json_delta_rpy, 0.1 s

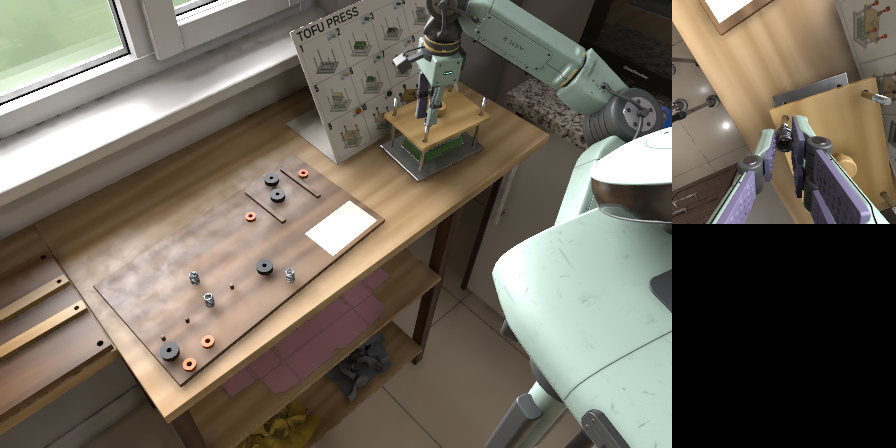R 684 -52 176, 0 0 -100, 99 -16 0, 14. Base. Camera -40 484 864, 59 -27 -76, -41 -91 1

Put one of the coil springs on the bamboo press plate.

{"arm": {"position": {"x": -0.4, "y": 0.1, "z": -9.2}, "grip": 0.08}}
